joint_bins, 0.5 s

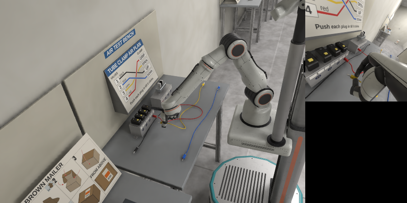R joints -36 22 113 -66 70 128, 564 175 60, 23 6 -97, 22 -97 -1, 0, tips 25 51 155, 26 78 157, 9 64 90, -14 61 80, -31 59 73. Torso joints 525. Base. Camera 26 1228 1122, 39 -70 -60, -91 -40 -13

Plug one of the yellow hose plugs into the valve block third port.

136 158 92 140 160 140 1 128 128 128 128 128 128 128 128 128 128 128 128 128 129 127 128 128 128 128
